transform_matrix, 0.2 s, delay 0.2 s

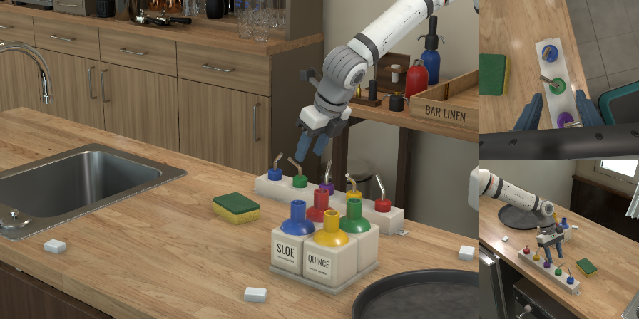R 520 -357 124, -11 -40 -91, -97 25 1, 47. Base. Camera 1950 439 693, -78 -53 -34, -56 83 -1
matrix: -0.221 -0.969 -0.110 0.520 -0.882 0.247 -0.401 -0.357 0.416 0.009 -0.910 0.124; gripper: 0.047
base: 0.000 0.000 0.000

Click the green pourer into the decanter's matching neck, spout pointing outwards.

matrix: -0.220 -0.969 -0.109 0.519 -0.882 0.246 -0.401 -0.376 0.416 0.008 -0.909 0.072
